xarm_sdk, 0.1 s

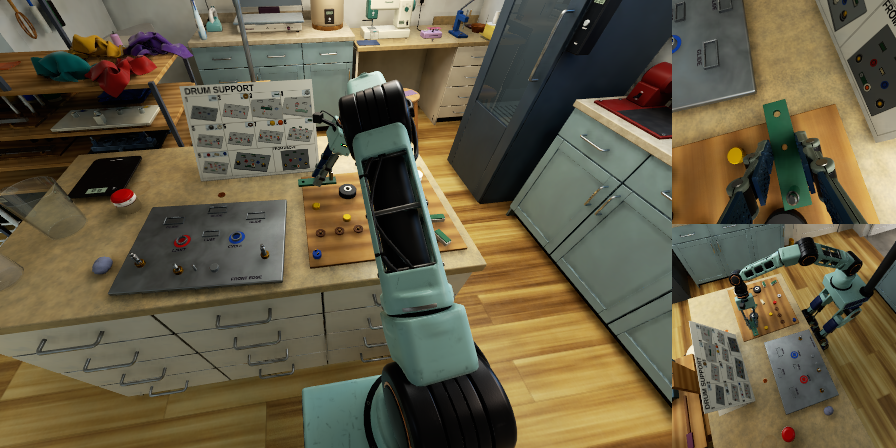R 683 76 75, 1 47 -88, 100 -2 1, 29. Base. Camera -3 123 611, 66 -10 -74, -15 -99 0
arm.set_servo_cartesian([683.0, 75.9, 74.7, 179.5, -28.0, 89.4])
arm.set_gripper_position(181)
base.move(0.0, 0.0, 0.0)

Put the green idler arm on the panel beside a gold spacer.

arm.set_servo_cartesian([649.8, 117.3, 79.7, 180.0, -27.9, 89.4])
arm.set_gripper_position(130)
